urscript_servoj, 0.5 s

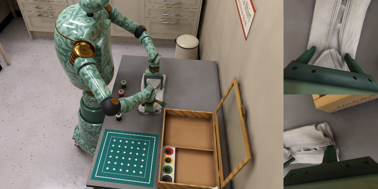R joints 68 52 -94 105 94 -69 -107, 409 -209 16, -1 24 -97, -1 -97 -24, 0. L joints 55 19 -76 93 84 -90 5, 416 -3 18, 0 -28 -96, -100 0 0, 96. Torso joints 351. Base. Camera 497 -1266 1261, -9 69 -72, 99 11 -1
servoj([1.1936, 0.9108, -1.6441, 1.8293, 1.6422, -1.2034, -1.8697]) # right
rq_move(255) # right
servoj([0.9555, 0.3283, -1.3273, 1.6213, 1.4580, -1.5632, 0.0850]) # left
rq_move(33) # left
set_torso([0.351])
set_base([0.000, 0.000, 0.0000])

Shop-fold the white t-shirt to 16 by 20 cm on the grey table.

servoj([1.2562, 0.9201, -1.6450, 1.8784, 1.6800, -1.2923, -1.8010]) # right
rq_move(220) # right
servoj([0.9524, 0.3274, -1.3285, 1.6151, 1.4564, -1.5604, 0.0804]) # left
set_base([0.000, 0.000, -0.0001])
